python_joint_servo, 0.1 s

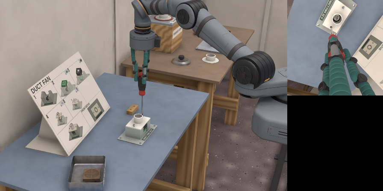R joints -38 60 58 47 -27 90 147, 645 -85 1057, 0 0 -100, 26 97 0, 31. Torso joints 875. Base. Camera 2 1384 1792, 35 -82 -45, -91 -40 2
arm.servo_j([-0.671, 1.045, 1.008, 0.812, -0.467, 1.572, 2.567])
arm.gripper.move(0.031)
torso.move(0.875)
base.move(0.000, 0.000, 0.000)

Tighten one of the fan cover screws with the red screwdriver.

arm.servo_j([-0.667, 1.040, 0.998, 0.822, -0.466, 1.570, 2.516])
arm.gripper.move(0.000)
